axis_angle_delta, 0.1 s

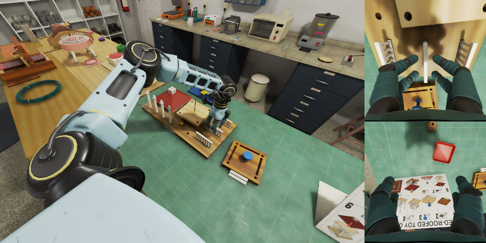R 380 -370 319, 0 0 -100, 0 100 0, 112, tips 19 -66 131, 19 66 131, -19 66 131, -19 -66 131. L 542 242 74, 0 0 -100, 100 -1 0, 26, tips 18 21 131, 19 -21 131, -19 -21 131, -19 21 131. Base. Camera 112 53 591, 49 46 -74, 68 -73 0

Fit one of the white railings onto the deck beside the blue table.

right position: 0.0 0.0 0.0; thumb: 0.0 0.0 0.0; index: 0.0 0.0 0.0; middle: 0.0 0.0 0.0; ring: 0.0 0.0 0.0
left position: 0.0 0.0 -0.5; rotation: -0.08 -1.00 -0.03 0.2; gripper: 2.6; thumb: 0.0 0.0 0.0; index: 0.0 0.0 0.0; middle: 0.0 0.0 0.0; ring: 0.0 0.0 0.0
base: 0.0 0.0 0.0
